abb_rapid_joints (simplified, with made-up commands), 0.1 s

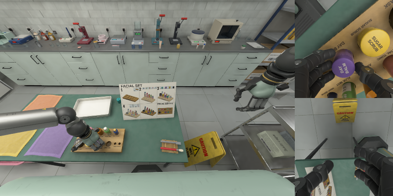R joints -7 123 5 115 -71 28 -57, 410 -468 356, 1 0 -100, -100 -1 -1, 36, tips 0 -28 145, 23 26 146, 0 26 146, -23 26 146. L joints 86 69 -121 128 -60 -20 8, 328 315 69, 0 -3 -100, 70 71 -3, 36, tips 0 27 145, 23 -23 147, 0 -27 147, -23 -23 147. Torso joints 842. Base. Camera 131 -2 744, 64 -2 -77, -2 -100 0
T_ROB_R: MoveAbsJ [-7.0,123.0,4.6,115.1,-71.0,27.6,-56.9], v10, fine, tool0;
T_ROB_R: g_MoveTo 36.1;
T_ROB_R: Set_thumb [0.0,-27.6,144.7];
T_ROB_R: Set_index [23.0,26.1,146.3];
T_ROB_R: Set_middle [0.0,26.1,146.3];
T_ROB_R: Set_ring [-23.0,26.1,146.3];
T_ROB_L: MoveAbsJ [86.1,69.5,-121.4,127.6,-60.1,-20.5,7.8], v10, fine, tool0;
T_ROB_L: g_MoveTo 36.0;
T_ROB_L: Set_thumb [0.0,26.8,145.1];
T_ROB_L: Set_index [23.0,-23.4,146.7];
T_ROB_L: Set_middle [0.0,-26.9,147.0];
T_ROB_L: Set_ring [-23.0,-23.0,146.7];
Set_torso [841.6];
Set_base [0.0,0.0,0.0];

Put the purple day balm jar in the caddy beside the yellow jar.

T_ROB_R: Set_thumb [0.0,-27.6,144.8];
T_ROB_R: Set_index [23.0,26.4,146.3];
T_ROB_R: Set_middle [0.0,25.5,146.5];
T_ROB_R: Set_ring [-23.0,25.5,146.5];
T_ROB_L: MoveAbsJ [85.3,69.0,-121.5,127.0,-59.3,-20.9,7.3], v40, fine, tool0;
T_ROB_L: g_MoveTo 20.9;
T_ROB_L: Set_thumb [0.0,24.7,144.5];
T_ROB_L: Set_index [23.0,-23.2,146.8];
T_ROB_L: Set_middle [0.0,-23.2,146.1];
T_ROB_L: Set_ring [-23.0,-22.9,146.8];
Set_base [0.1,0.0,0.0];
